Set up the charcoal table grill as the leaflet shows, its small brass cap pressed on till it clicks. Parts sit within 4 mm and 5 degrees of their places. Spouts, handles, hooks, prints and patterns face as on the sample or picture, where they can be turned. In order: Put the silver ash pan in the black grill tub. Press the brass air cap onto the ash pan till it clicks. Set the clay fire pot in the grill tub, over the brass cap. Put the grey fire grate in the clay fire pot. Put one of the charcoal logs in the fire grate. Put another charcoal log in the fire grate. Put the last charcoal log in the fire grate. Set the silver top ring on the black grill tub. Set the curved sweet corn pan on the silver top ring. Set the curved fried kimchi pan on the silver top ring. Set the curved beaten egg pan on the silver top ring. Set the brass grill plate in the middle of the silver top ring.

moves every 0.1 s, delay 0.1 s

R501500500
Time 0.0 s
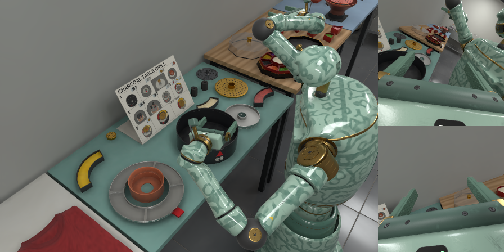C542 R611668656439506579579500561110e580656580 L532697484547507588587477456110e551727390

B501502496
L501499500 B505507486
R500499499 B510513473
B514520461
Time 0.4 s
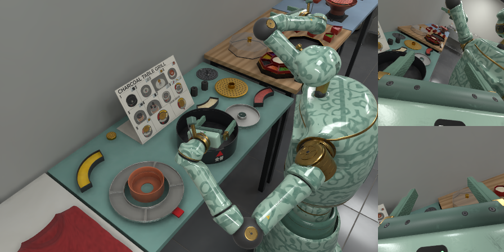C542 R616668655442506582582500558110e581656581 L529697486550507586585477452110e544727392

B518525450
B521529441
L500500500 B524533434
B526535430
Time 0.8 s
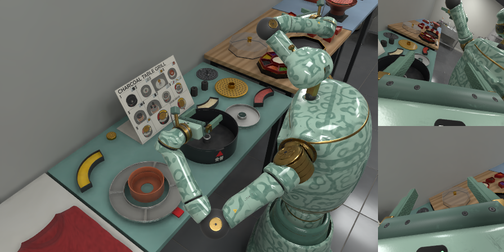C542 R630668650455506589589500545110e584656581 L519697496563507578577477440110e524727398

B527535428
B526534429
B525532433
B522530439
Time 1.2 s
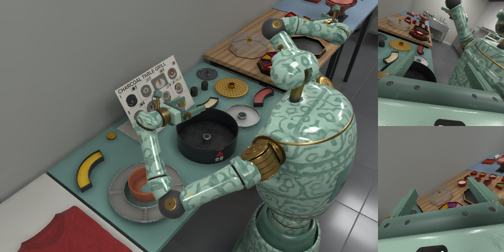C542 R649668638476506597597500524110e590656581 L508697512578507562562477425110e491727416

B519526448
B515520459
B510514471
B505508484
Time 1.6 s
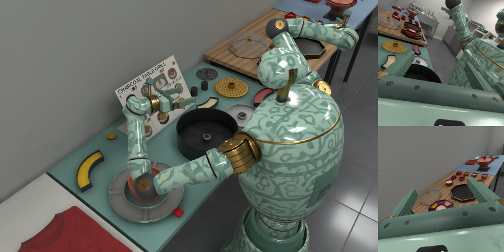C542 R661668628491506599600499509110e595656581 L502697526587507549549477416110e468727436

hold
hold
hold
hold
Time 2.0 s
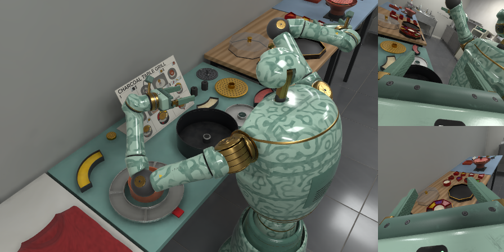C542 R662668627492506599600500508110e595656581 L502697526587507548548477415110e467727437

hold
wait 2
R500498498498503500500 L496503500498498501500
R499495496496507500500 L490508500496496503500
R497491494494512500500 L482515500494493506500
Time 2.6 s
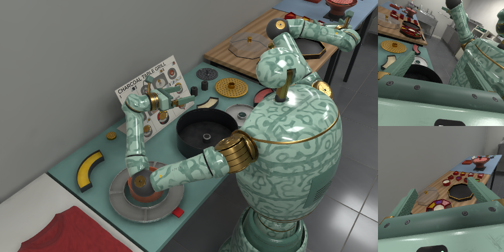C542 R662667627495509600600500505110e592660581 L501698527586509550550476417110e467726436

R495489492492517501500 L476520501491491508500
R491489489493522501500 L472522501489489509500
R489490487495525501500 L470524500489488510500
R487492486498527500500 L469525500489488510500
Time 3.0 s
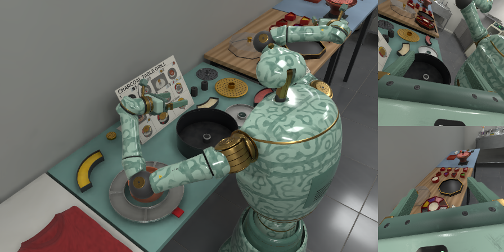C542 R660663623519518597598500481110e582675582 L491706527578524558563472427110e466722431

R487495484500527499500 L470524500489488510460
R487500483503527497500 L469524500489488510460
R488502481506526496500 L469524499489488510476
R488504479508525496500 L469524499488488510500
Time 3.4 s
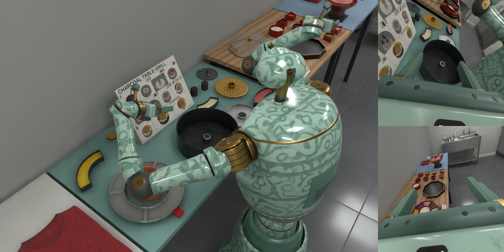C542 R653661616556518581582499443110e574705582 L477717527562544565578472445070e466718427

R488506477509525495500 L469524499488488510500
R488507477510525494500 L470524499489488510500
R488508476511524493500 L469523498489488510500
R488508476511523493500 L469523498489488510500
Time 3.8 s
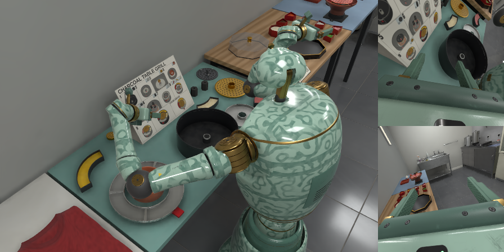C542 R647664607583503556556504417110e580732579 L463728527542564565591477465068e466715427

R488508475511522493500 L469523498489488510500
R487509475512523493500 L469523498489488510500
R486510474513524493500 L469523497488488510500
R485510475512524492500 L470521497489489510500
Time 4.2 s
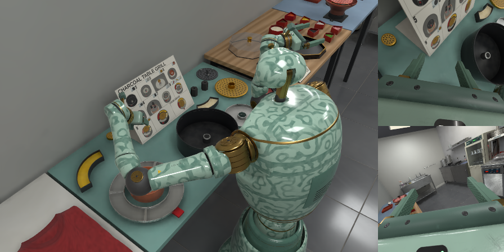C542 R640668595597484520523517404110e593751575 L447740526517581557598488488068e464714430

R484510475512523492500 L473519497490490509500
R484510475513523493500e519512500 L480515498493492507500
R484511475513523493500 L487509498495495505500
R483511475512523493500 L494503499497497503500
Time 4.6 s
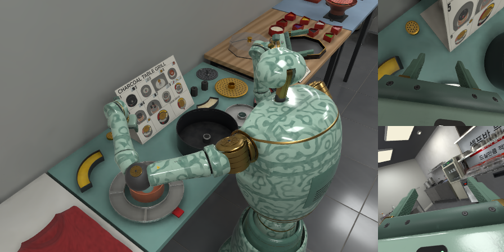C542 R633672585595472487497533406110e599756574 L437747525501588547600498502068e464713433

R482511475513523493500
R481512476513523492500 L501500500
R480513477513523492500
R480515478514523493500
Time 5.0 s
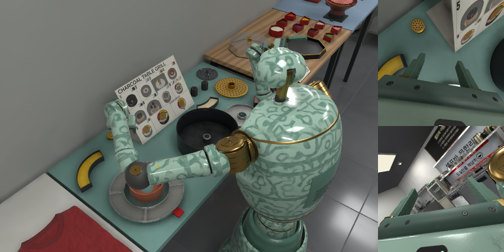C542 R623679573578467448470554421110e604759573 L435749525498589545600500504068e464713434

R479516479515522493500
R479517481515522493500
R479518483516522494500
R479521486517521495500e505497507
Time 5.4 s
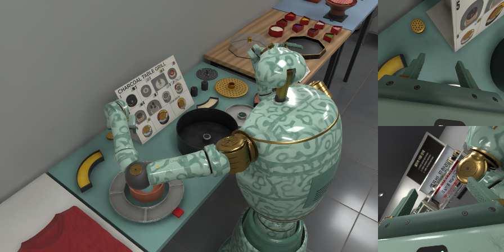C542 R613686565553474419456573448110e606760573 L435749525498589545600500504068e464713434

R479523489518520495500e507497508
R480525493518519495500e516496512
R482525496519518496500e538493521
R483527498520517496500e560485529
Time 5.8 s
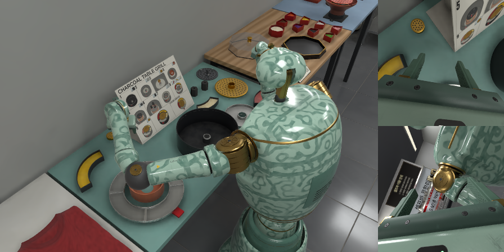C542 R605695561528492404452585479110e610759576 L435749525498589545600500504068e464713434

R482529500520516496500e570476530
R482532502521515496500e565470526
R483533504522515496500e553469519
R483533506522515497500e543471513
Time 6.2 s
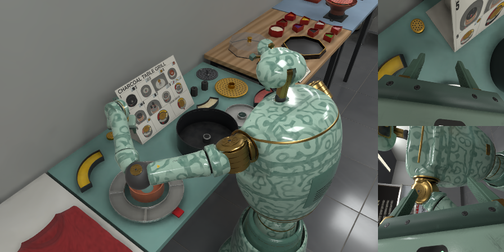C542 R596710561502525403459588521110e642747590 L435749525498589545600500504068e464713434

R484533508522515497500e535472509
R484533510522514497500e527477505
R485532511521513497462
R485532511521513497500
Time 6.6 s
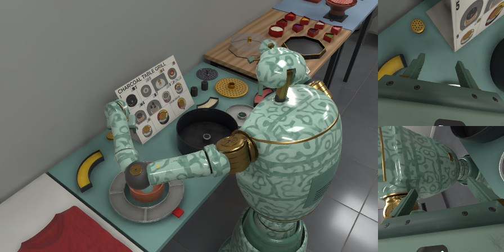C542 R589725565485555418471577556110e654737592 L435748525498589545600500504068e464713434

R486532512522513497500
R487531513521513497500
R487531513521513498500
R488531514521513498500
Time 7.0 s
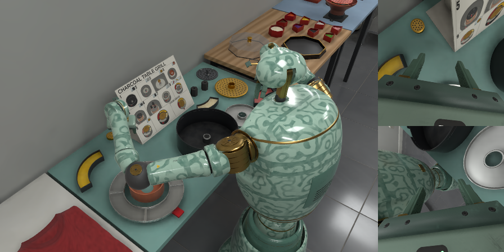C542 R583740571475578443489556582072e657736592 L435749525498589545600500504068e464713434

R489532515521513498500e503505496
R489531515521513499500
R490529514520512500500
R492526513518511501500
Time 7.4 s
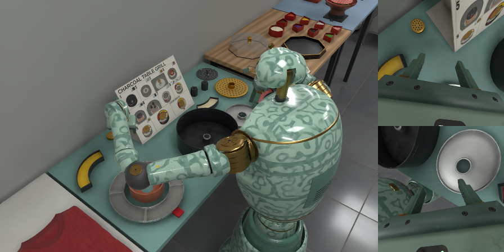C542 R577754578469592476508527596072e659738590 L435749525498589545600500504068e464713434

R494523512516511501500
R496519511513509501500
R497515508510507501500e505498499
R498510505507505501500e505495501
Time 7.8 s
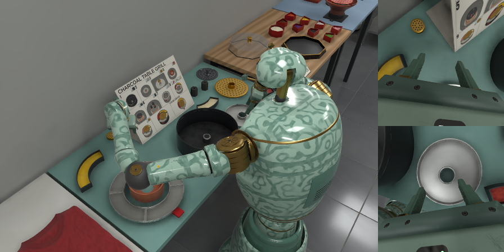C542 R575764583466594502522506597072e661739588 L435749525498589545600500504068e464713434

R499506503505503501500e504496501
R500503502
hold
hold
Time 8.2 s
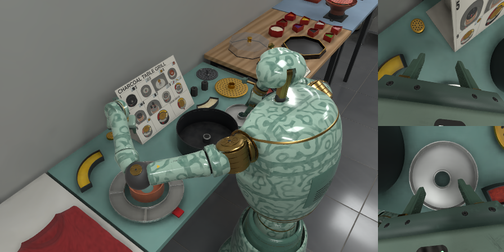C542 R574766584466593509526500597072e662738589 L435749525498589545600500504068e464713434

hold
R498503500
R496507501e499500501
R494512503e499499502
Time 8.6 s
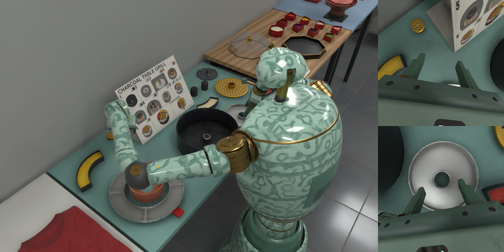C542 R573768585466593509525500597072e661738589 L435749525498589545600500504068e464713434

R493516503e498503500
R494517502e498507497
R497514501e500507496
R499510501501500501500
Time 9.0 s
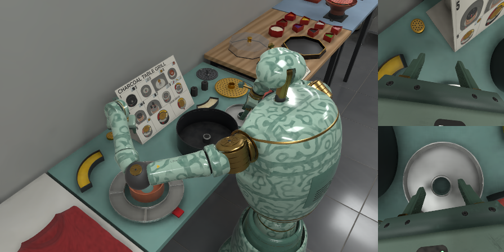C542 R571775586466594509525500597072e660740588 L435748525498589545600500504068e464713434

R500506500
hold
hold
R500499500500500500460
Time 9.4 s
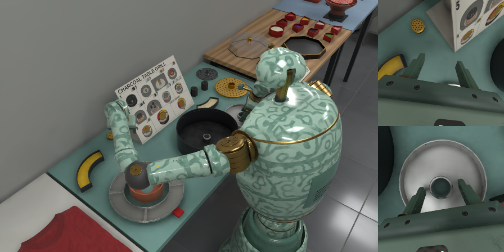C542 R571777586465593510525500597072e661741587 L435749525498589545600500504068e464713434

R500499500500500500460
R500500500500500500460
R500500499500500500490
R500500499500500500490
R501500500500500500490
hold
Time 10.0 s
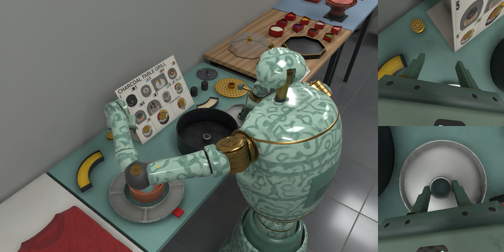C542 R571777586465593510525500597048e661741587 L435749525498589545600500504068e464713434

hold
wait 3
R500495500
R500490499
R500481499
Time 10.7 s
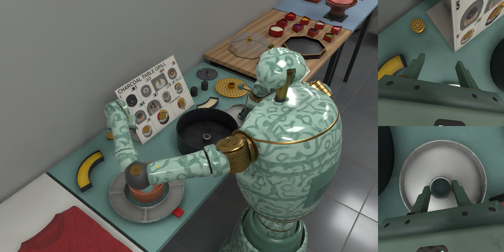C542 R571776586465593509526500597048e660740588 L435749525498589545600500504068e464713434

R499473499
R497465497
R494459493
R489456488e473480520
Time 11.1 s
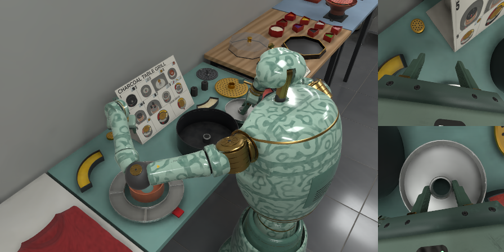C542 R570763585465593510526500597048e655735593 L435748525498589545600500504068e464713434

R483455483e464474522
R477459478e456470521
R473465473e450471517
R469475468e446473511
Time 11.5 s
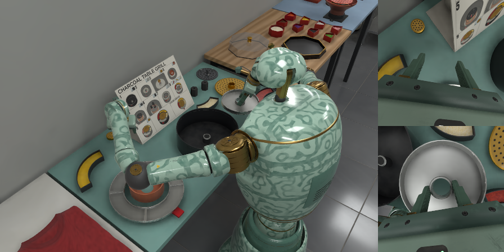C542 R562745577465593510526499597048e636723602 L435749525498589545600500504068e464713434

R465484465e445475506
R464495464e447481500
R465504464e451484495
R467512467e457490491
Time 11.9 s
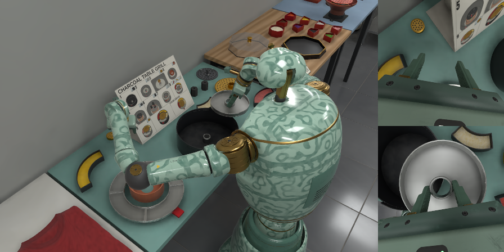C542 R546740562466593510526499597048e612713602 L435749525498589545600500504068e464713434

R470519469e462494489
R472524471e467496489
R475527473e470499488
R479529477e475501488
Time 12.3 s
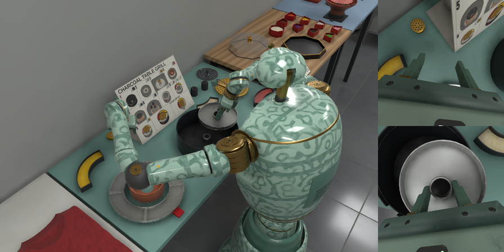C542 R534748550466593510526499597048e600711598 L435749525498589545600500504068e464713434

R482528480e479501489
R487521486e486504491
R492513491e492506494
R497506495e497505498
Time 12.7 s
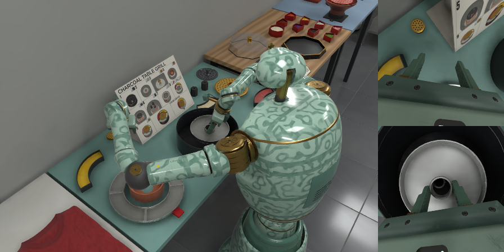C542 R526760542465593510526499597048e590712593 L435749525498589545600500504068e464713434

R500501498499500500500e500502500
hold
hold
hold
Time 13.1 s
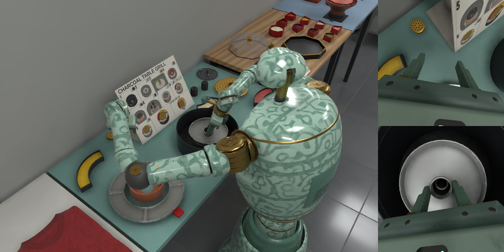C542 R525762541465593509526500597048e589713593 L435749525498589545600500504068e464713434

hold
R499501500
R498504501e499498500
R498508501500499501500e499497500
R498510500
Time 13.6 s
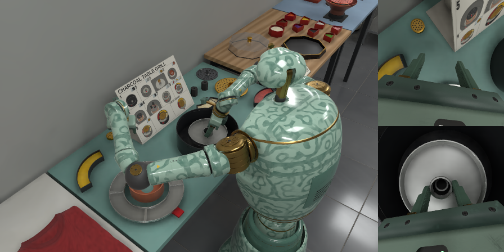C542 R524765541465593509525500597048e589713593 L435749525498589545600500504068e464713434

R499510500
R500510500
R500511500
R501511500
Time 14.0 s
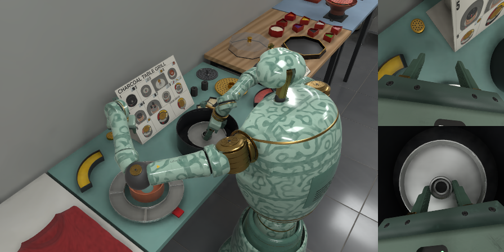C542 R524770541465593509525500597048e589716592 L435749525498589545600500504068e464713434

R501510499e499501499
R501509499e498498499
R501507499e498497499
R500503500e498496499
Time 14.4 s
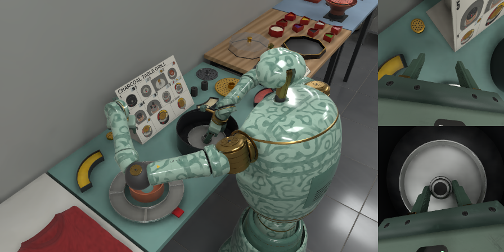C542 R524774541465593509525500597048e589716592 L435749525498589545600500504068e464714434

R500500500e499497499
hold
hold
hold
R501501500500500500524
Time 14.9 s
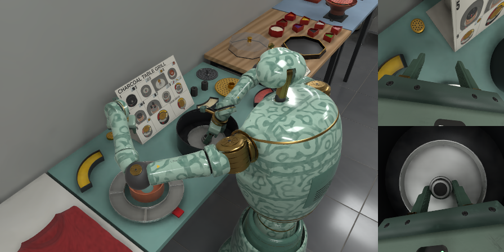C542 R524775541465593510525499597048e589715592 L435749525498589545600500504068e464713434

hold
hold
hold
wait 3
R500495499 L496503503501499500500
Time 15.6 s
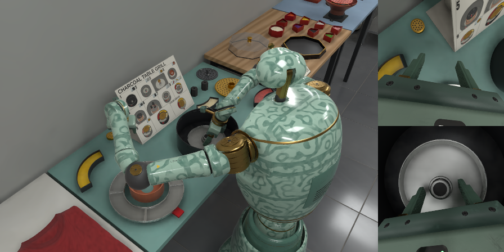C542 R524775541465593510525499597072e589715592 L435749525498589545600500504068e464713434

R500490500 L491507507501498500500
R501483502500501500500 L484513513501497500500
R503476505500502500500 L477518519502495500500
R506471513500504500500 L472522523503493501500
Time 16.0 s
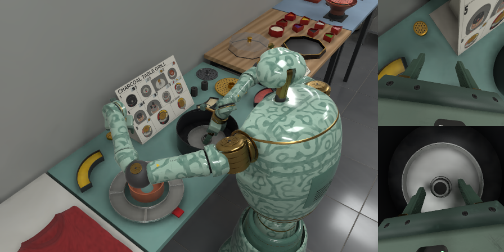C542 R524771542465593510526499597072e589713592 L431752528497589546600500507068e463715438

R509468522500506500500 L469524524503493501500
R512467529500508501500 L470523524503493501500
R514467534500509501500 L474520521503493501500
R515468537500510500500 L481514515502495502500
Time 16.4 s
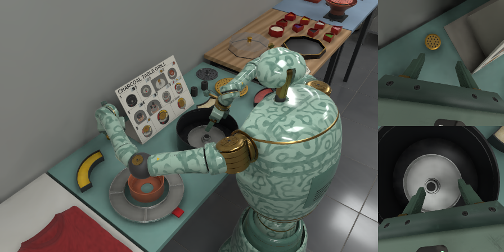C542 R528755553465593513536500593072e599702599 L417764539492587549598499518068e465720455

R515470539501510500500 L488508510501497502500
R517475540501510500500 L494503505
R518479542500510500500
R518485544500510500500
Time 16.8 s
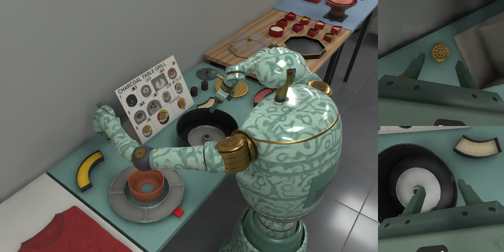C542 R535744568466592518548500588072e610696602 L413767543489586550598500521068e466721460

R518490545501510500500 L500499499
R517497544501510500500
R517503542501509500500
R517507541501509501500
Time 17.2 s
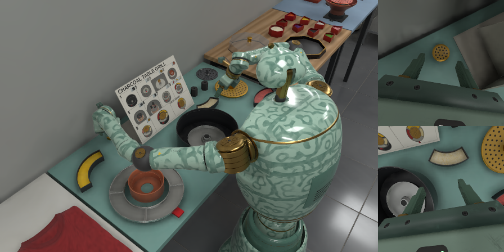C542 R543740590470592524562500579072e628695605 L412767543489586550598500521068e465721460

R517509539501509501500
R515511536501508500500
R513511532500507500500
R510508523500505500500
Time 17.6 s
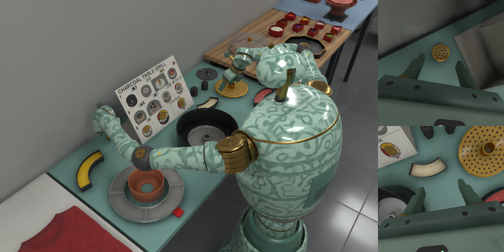C542 R550744605472592527570501571072e636698605 L412767543489586550598500521068e465721460

R506505514501503500500
R503502506501502500500
hold
hold
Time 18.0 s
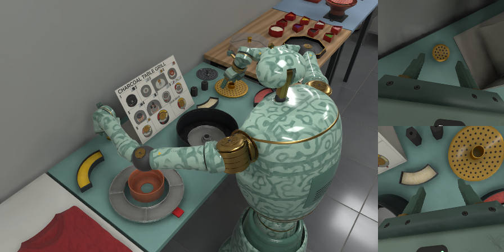C542 R553747613473592529574500567072e639700605 L412767543489586550598500521068e465721460

hold
hold
R500499499
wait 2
L500502503
L499506507
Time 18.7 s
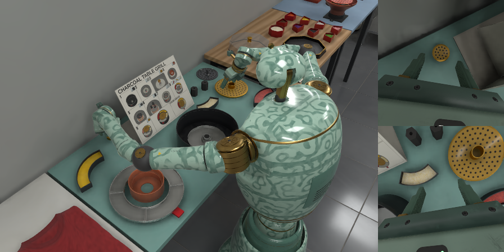C542 R552746613473592529574500567072e639700605 L412768544489586550598500521068e466721461

L498511511
L497516513
L498517510
L499516507501499500500
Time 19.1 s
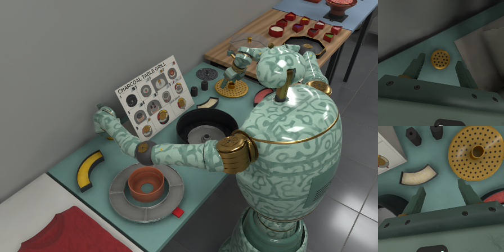C542 R552747613473592529574500567072e639700605 L411774549489586550598500521068e468722469

L500511503
L500506500500500500500
R501499499 L500502500
hold
